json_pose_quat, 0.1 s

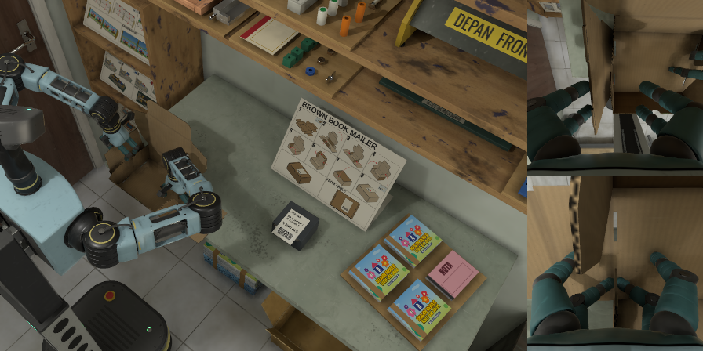R 443 -98 16, -3 0 -100, -1 100 0, 91, tips 21 -52 131, 19 55 132, -19 7 126, -19 -7 125. L 410 118 145, 9 -2 -100, 2 -100 3, 58, tips 19 37 119, 19 -37 119, -19 -37 119, -19 36 119. Base. Camera -183 -880 1541, 48 33 -82, 61 -79 4
{"right": {"position": [0.443, -0.098, 0.016], "rotation": [0.017, 0.006, -1.000, -0.001], "gripper": 0.091, "thumb": [0.021, -0.052, 0.131], "index": [0.019, 0.055, 0.132], "middle": [-0.019, 0.007, 0.126], "ring": [-0.019, -0.007, 0.125]}, "left": {"position": [0.410, 0.118, 0.145], "rotation": [0.013, 0.999, 0.010, 0.044], "gripper": 0.058, "thumb": [0.019, 0.037, 0.119], "index": [0.019, -0.037, 0.119], "middle": [-0.019, -0.037, 0.119], "ring": [-0.019, 0.036, 0.119]}, "base": [0.000, 0.000, 0.000]}

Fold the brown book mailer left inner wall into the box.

{"right": {"position": [0.443, -0.098, 0.010], "rotation": [0.016, 0.009, -1.000, 0.001], "gripper": 0.076, "thumb": [0.021, -0.049, 0.132], "index": [0.019, 0.045, 0.134], "middle": [-0.019, -0.005, 0.119], "ring": [-0.019, 0.005, 0.119]}, "left": {"position": [0.409, 0.176, 0.147], "rotation": [0.047, 0.998, 0.007, 0.043], "gripper": 0.057, "index": [0.019, -0.036, 0.119], "middle": [-0.019, -0.036, 0.119], "ring": [-0.019, 0.037, 0.119]}}
